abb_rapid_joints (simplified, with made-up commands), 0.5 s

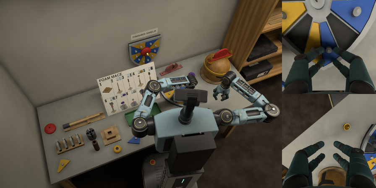R joints 114 97 -111 132 90 -94 -35, 333 -363 134, 0 0 -100, 34 94 0, 22, tips 19 -19 131, 19 19 131, -19 19 131, -19 -19 131. L joints 89 -18 -107 62 -83 75 2, 410 -158 37, 0 0 -100, 23 -97 0, 21, tips 19 19 131, 19 -19 131, -19 -18 131, -19 18 131. Torso joints 618. Base. Camera -491 297 1515, 55 -7 -83, -13 -99 0
T_ROB_R: MoveAbsJ [114.3,97.0,-111.1,131.7,89.7,-94.4,-34.7], v10, fine, tool0;
T_ROB_R: g_MoveTo 21.7;
T_ROB_R: Set_thumb [18.6,-19.0,130.9];
T_ROB_R: Set_index [18.6,18.9,130.9];
T_ROB_R: Set_middle [-18.6,18.6,131.1];
T_ROB_R: Set_ring [-18.6,-18.7,131.2];
T_ROB_L: MoveAbsJ [88.8,-17.6,-106.5,61.6,-83.2,75.2,1.9], v10, fine, tool0;
T_ROB_L: g_MoveTo 21.2;
T_ROB_L: Set_thumb [18.6,18.5,130.9];
T_ROB_L: Set_index [18.6,-18.9,131.1];
T_ROB_L: Set_middle [-18.6,-18.2,130.7];
T_ROB_L: Set_ring [-18.6,18.1,130.6];
Set_torso [618.0];
Set_base [0.0,0.0,0.0];

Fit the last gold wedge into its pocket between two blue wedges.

T_ROB_R: MoveAbsJ [114.3,97.0,-111.1,131.7,89.7,-94.4,-34.6], v10, fine, tool0;
T_ROB_R: g_MoveTo 21.8;
T_ROB_R: Set_index [18.6,18.6,130.8];
T_ROB_R: Set_middle [-18.6,18.4,130.6];
T_ROB_R: Set_ring [-18.6,-18.2,130.8];
T_ROB_L: MoveAbsJ [99.9,-8.1,-98.8,73.4,-77.5,83.2,15.9], v200, fine, tool0;
T_ROB_L: Set_thumb [18.6,18.7,130.8];
T_ROB_L: Set_index [18.6,-18.9,131.0];
T_ROB_L: Set_middle [-18.6,-17.9,130.6];
T_ROB_L: Set_ring [-18.6,19.2,130.6];
Set_base [0.0,0.1,0.0];
